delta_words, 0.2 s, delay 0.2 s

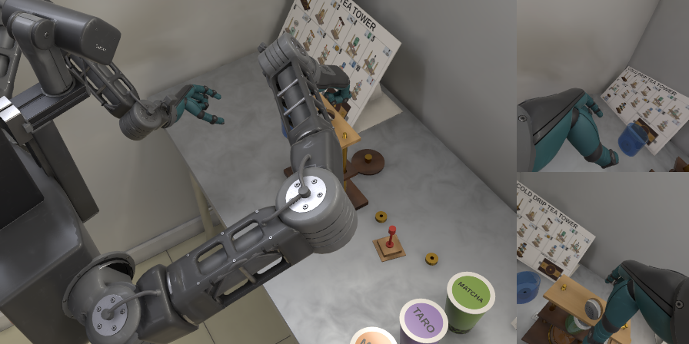R 73 907 899, 0 100 2, 88 -1 48, 71, tips 15 -11 123, 16 105 124, 6 44 79, -10 41 66. L -183 1013 1016, 81 58 11, 13 0 -99, 47, tips 15 -4 124, 16 -89 126, 6 -44 74, -10 -40 66. Base. Camera 2010, -6 78 62, 100 8 0

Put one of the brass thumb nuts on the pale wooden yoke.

R right 5 up 14 near 5 ccw 1 close 21t500517501i500489501m500499497r500500500 L close 1t500500500i500500500m500500500r500500500 B500500500
